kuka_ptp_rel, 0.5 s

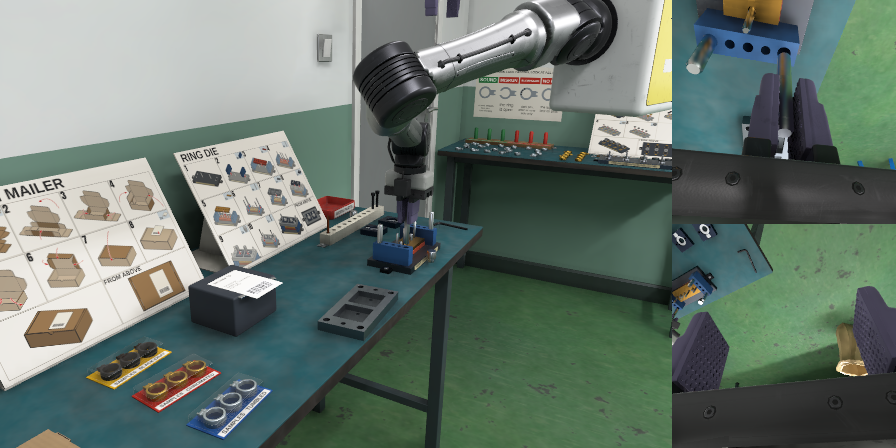R joints 123 24 -108 69 119 -98 42, 598 -170 1393, 0 0 -100, 0 -100 0, 94. L joints 39 75 -79 132 54 -71 -12, 288 336 929, 0 0 -100, -96 -28 0, 11. Torso joints 461. Base. Camera -418 1217 1271, 69 -65 -31, -68 -73 0

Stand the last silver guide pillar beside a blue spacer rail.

L: PTP_REL {A1 -1.79, A2 -1.71, A3 -0.92, A4 -2.72, A5 -2.32, A6 1.89, A7 0.03}
L: GRIP(0.1)
